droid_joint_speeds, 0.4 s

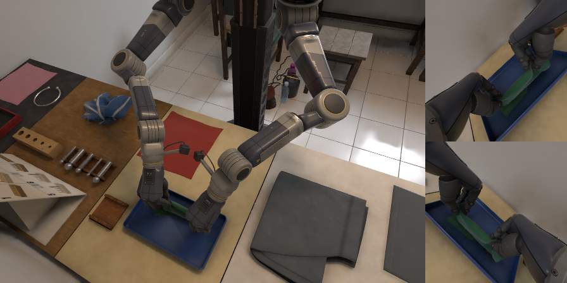R joints 9 68 -80 55 45 -47 42, 669 23 54, 6 12 -99, 96 25 9, 0, tips 16 39 124, 27 48 125, 3 47 126, -12 48 120, -28 49 109. L joints 33 67 -83 62 60 -43 17, 671 144 49, 5 -12 -99, -96 28 -8, 0, tips 15 -38 124, 23 -51 126, 4 -51 125, -12 -47 122, -27 -49 109. Torso joints 562. Base. Camera 851 358 800, -49 -33 -81, -45 89 -9

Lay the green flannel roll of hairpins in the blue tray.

[-0.14, -0.04, 0.00, -0.40, -0.11, 0.45, -0.03, 1.00, 0.000, 0.000, 0.000, 0.000, 0.000, 0.000, 0.000, 0.000, 0.000, 0.000, 0.000, 0.000, 0.000, 0.000, 0.000, -0.18, -0.08, 0.09, -0.38, 0.02, 0.38, -0.20, 1.00, 0.000, 0.000, 0.000, 0.000, 0.000, 0.000, 0.000, 0.000, 0.000, 0.000, 0.000, 0.000, 0.000, 0.000, 0.000, 0.002, 0.000, 0.000, 0.000]
